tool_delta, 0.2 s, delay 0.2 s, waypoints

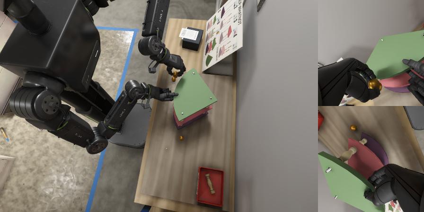R 22 706 305, 100 -3 8, 3 100 8, 7, tips 13 31 103, 20 50 105, 5 52 105, -9 36 47, -18 35 43. L 20 665 396, 0 100 0, -100 0 4, 20, tips 13 -23 104, 20 -56 106, 5 -56 104, -9 -36 47, -18 -35 43. Base. Camera 941, -8 94 34, 100 8 0

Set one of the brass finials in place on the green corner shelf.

R500500500501500499493t505516494i499492497m499492496r500499500l501499501 L576397490501500463486t501490497i500505498m500504498r501501501l500501501 B500499500
